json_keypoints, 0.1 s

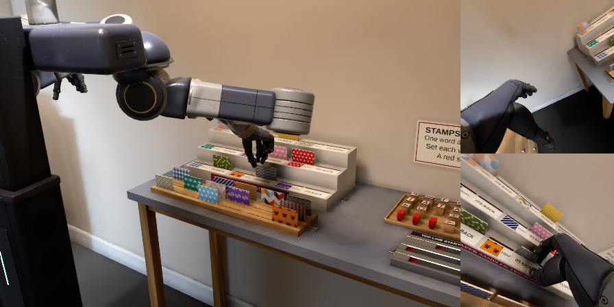R 510 -254 115, 12 -1 -99, 97 -20 12, 14, tips 14 33 125, 24 61 125, 6 61 125, -10 41 63, -22 40 57. L 372 350 320, 0 0 -100, -100 0 0, 96, tips 15 12 123, 21 -106 124, 4 -106 125, -13 -107 122, -28 -104 102. Base. Camera -626 -808 589, 82 47 -33, 48 -88 -5
{"right": {"points": [496.3, -252.3, 234.0, 494.0, -250.3, 112.9, 526.7, -257.1, 116.8], "thumb": [14.4, 32.6, 124.5], "index": [23.9, 61.4, 125.2], "middle": [6.2, 61.0, 125.0], "ring": [-10.0, 41.1, 62.7], "little": [-21.6, 40.2, 56.8]}, "left": {"points": [372.1, 349.5, 440.0, 313.8, 349.7, 320.2, 429.8, 349.7, 319.9], "thumb": [15.1, 12.0, 123.1], "index": [21.1, -105.7, 124.2], "middle": [4.0, -106.2, 125.3], "ring": [-12.5, -106.9, 121.5], "little": [-28.1, -104.4, 102.2]}, "base": [0.0, 0.0, 0.000]}

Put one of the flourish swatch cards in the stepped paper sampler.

{"right": {"points": [453.6, -245.7, 228.6, 448.8, -244.5, 107.5, 482.0, -250.4, 110.9], "thumb": [14.5, 32.3, 124.6], "index": [24.0, 61.5, 125.1], "middle": [6.1, 61.4, 125.0], "ring": [-10.0, 41.1, 64.7], "little": [-21.6, 40.2, 58.4]}, "left": {"points": [372.2, 349.4, 440.0, 313.8, 349.7, 320.3, 429.8, 349.6, 319.8]}}
